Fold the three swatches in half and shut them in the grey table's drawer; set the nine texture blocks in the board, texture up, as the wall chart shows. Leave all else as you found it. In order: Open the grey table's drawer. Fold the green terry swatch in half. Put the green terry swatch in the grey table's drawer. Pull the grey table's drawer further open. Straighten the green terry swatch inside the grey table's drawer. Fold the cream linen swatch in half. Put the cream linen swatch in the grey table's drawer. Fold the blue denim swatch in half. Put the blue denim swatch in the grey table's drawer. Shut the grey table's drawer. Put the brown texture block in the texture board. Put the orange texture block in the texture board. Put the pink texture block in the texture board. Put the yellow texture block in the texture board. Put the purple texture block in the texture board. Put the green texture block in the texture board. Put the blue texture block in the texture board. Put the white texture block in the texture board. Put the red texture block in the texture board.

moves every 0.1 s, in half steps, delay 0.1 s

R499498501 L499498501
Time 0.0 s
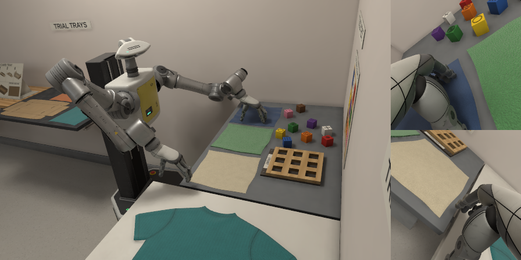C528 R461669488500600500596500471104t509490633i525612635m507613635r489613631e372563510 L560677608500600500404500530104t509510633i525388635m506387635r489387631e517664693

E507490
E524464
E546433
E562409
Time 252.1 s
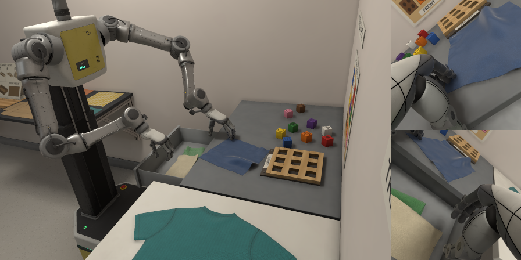C528 R444675535505600498592495462049t513518634i525583635m506583635r489584631e340632503 L513678573504600499410504544104t509510633i525388635m506387635r488387631e468580656

L486504504500500500500
L475504507499500498500
L455504512498502496500
L439504516498502496500m501505501
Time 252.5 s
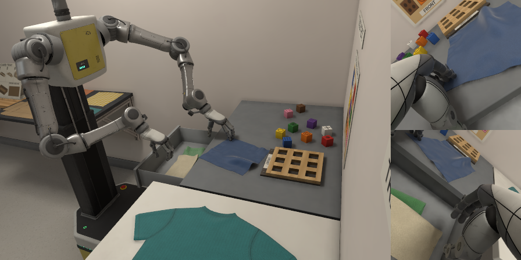C528 R444675535505600498592495462049t513518634i525583635m506583635r489584631e340632503 L511679574505600498410506543104t509510633i525387635m506384635r488387631e468581658

L431504522498500496500e491514528
L433504521498500496500m501505501e490514526
L438502517498500496500m500506501e489514525
L447502515498500496500e489514520
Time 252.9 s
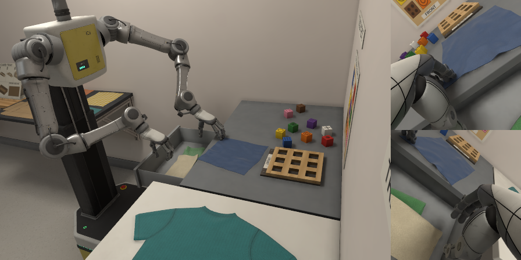C528 R444675535505600498592495462049t513518634i525583635m506583635r489584631e340632503 L499680577509600496411510544104t509510633i525387635m507385635r488387631e465584665

L463502510m500505500
L478502505m500504500
hold
L494500501
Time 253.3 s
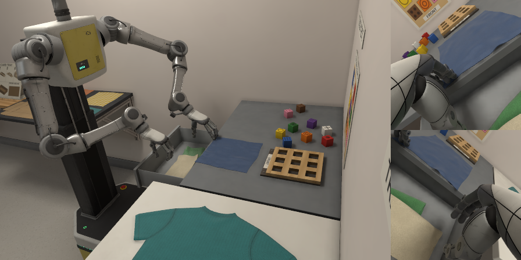C528 R444675535505600498592495462049t513518634i525583635m506583635r489584631e340632503 L491680579511599496411512543104t509510633i525388635m507387635r488387631e464587668

hold
hold
Rt498489500i500496501m501496501r500502500 Lm500505501
Rt499494502i502496501
Ri502496501
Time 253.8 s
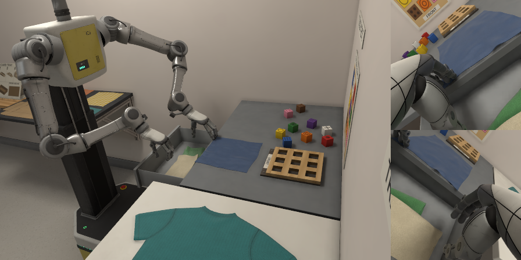C528 R444675535505600498592495462050t513516634i525582636m506582636r489584631e340632503 L491680579511599496411512543104t509510633i525388635m507387635r488387631e464587668

Rt499497501i502496500m500496501
Rt499493500i501496500
Rt499492500i500497500m500496501
Rt499492500i499497501m500496501 Lm500506501
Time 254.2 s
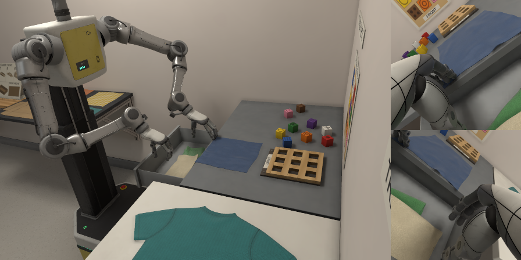C528 R444675535505600498592495462052t512508636i528577636m507577637r489586631e340632503 L491680579511599496411512543104t509510633i525388635m507387635r488387631e464587668

Rt499493500i499497501m500496501
Rt499492499i500497500m500495500
Rt499490497i500496500m500494499
Rt499492498i500496500m500494499
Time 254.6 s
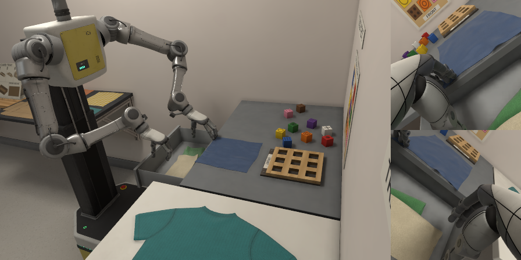C528 R444675535505600498592495462059t510498635i527573637m507572638r489586631e340632503 L491680579511599496411512543104t509510633i525388635m507387635r488387631e464587668

Ri499496500m500494499
Ri499495499m500494498
Ri499494499m499494498
Ri499495499
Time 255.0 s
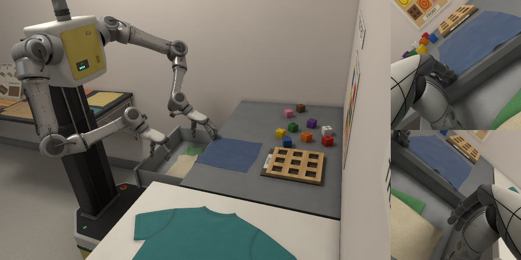C528 R444675535505600498592495462060t509490633i526568637m507564636r489586631e340632503 L491680579511599496411512543104t509510633i525388635m507387635r488387631e464587668

Ri499495499m500498500
R499498498i499496499 Lm500506502
hold
Lm500507501
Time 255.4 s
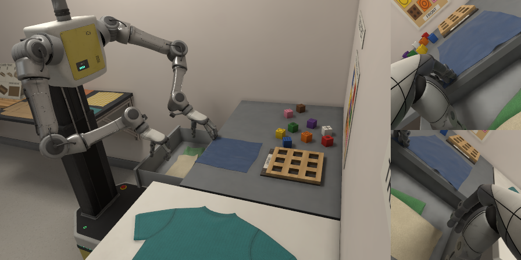C528 R444675535505600498592495462054t509490633i525560636m507560635r489586631e340632502 L491680579511599496411512543104t509510633i525388635m506387636r488387631e464587668

hold
R503498501499500498500 L500498500500500500500
R511496500498500496500 L502490499497500499500
R521494497497500493500 L505484498497502497500
R530492498497500488500 L509480496495502494500m500499500
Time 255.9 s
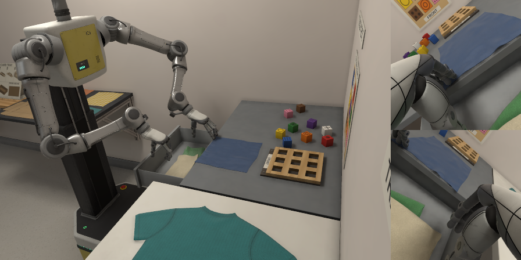C528 R446674534507600497592493462054t509490633i525560635m507560636r489586631e341632503 L491679579512599494411513543104t509510633i525388635m506393636r488387631e463587669

R538492496495500485500 L515482495494500492500m500495499
R546490495493500484500 L517488494492500488500m500495499
R550488493493500484500 L517494494493500485500m500496499
R550488495494500483500e530496504 L515500495493500484500e491518495
